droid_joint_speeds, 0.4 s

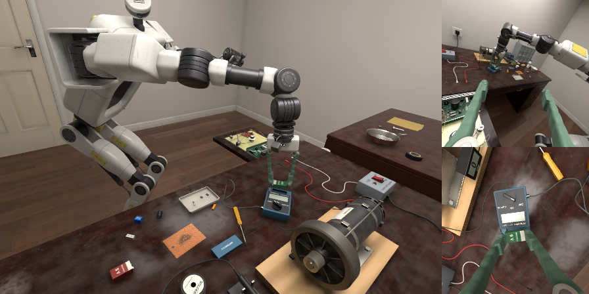R joints 128 11 -121 22 -76 21 25, 800 -392 74, 11 -12 -99, -98 17 -13, 45. L joints 81 43 -25 106 -64 26 -108, 583 121 286, 6 -98 -21, -97 -11 23, 124. Torso joints 328. Camera 646 -1062 540, -8 88 -48, 99 13 6

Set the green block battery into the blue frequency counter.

[-0.05, -0.13, -0.24, -0.21, 0.05, 0.24, 0.06, 0.71, 0.00, 0.00, 0.00, -0.01, 0.00, 0.00, -0.01, 0.00, 0.001]
